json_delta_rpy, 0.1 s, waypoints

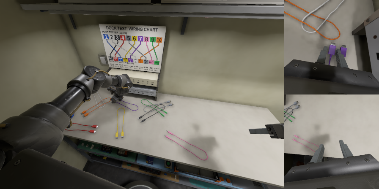R 473 -400 244, 41 14 -90, 34 -94 1, 50. L 636 428 16, 10 54 -83, 98 -18 1, 29. Base. Camera 129 23 655, 70 21 -68, 29 -96 0

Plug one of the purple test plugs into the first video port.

{"right": {"position": {"x": 0.0, "y": 0.1, "z": -0.4}, "rotation": {"roll": -0.2, "pitch": -0.1, "yaw": -0.1}}, "left": {"position": {"x": -0.6, "y": -0.3, "z": -4.8}, "rotation": {"roll": -0.3, "pitch": 0.1, "yaw": -0.1}}}
